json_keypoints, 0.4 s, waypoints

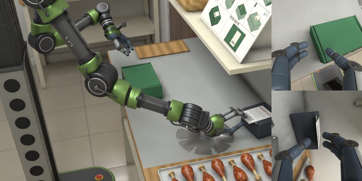R 732 -392 74, 98 18 -9, 9 2 100, 26, tips 0 -22 145, 12 21 147, -12 21 147. L 395 193 141, 53 -34 -78, -41 -91 11, 40, tips 0 29 145, 12 -28 147, -12 -28 147. Base. Camera 187 -1498 996, 11 84 -54, 98 -18 -7
{"right": {"points": [614.6, -413.6, 84.7, 730.2, -392.8, 51.1, 734.2, -392.0, 96.6], "thumb": [0.0, -21.8, 145.4], "index": [11.5, 21.1, 146.9], "middle": [-11.5, 20.8, 147.0]}, "left": {"points": [331.5, 233.2, 234.6, 382.8, 165.9, 144.4, 407.4, 220.1, 137.8], "thumb": [0.0, 29.0, 145.0], "index": [11.5, -27.9, 146.6], "middle": [-11.5, -28.0, 146.9]}, "base": [0.0, 0.0, 0.000]}

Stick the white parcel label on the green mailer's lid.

{"right": {"points": [629.6, -410.0, 83.6, 745.2, -389.3, 49.8, 749.3, -388.5, 95.6], "thumb": [0.0, -22.1, 145.5], "index": [11.5, 21.4, 147.0], "middle": [-11.5, 20.7, 147.0]}, "left": {"points": [330.8, 233.6, 234.6, 382.1, 166.0, 144.5, 406.9, 220.6, 137.9], "thumb": [0.0, 29.2, 145.1], "index": [11.5, -28.8, 146.6], "middle": [-11.5, -27.6, 146.8]}, "base": [0.1, 0.0, 0.000]}
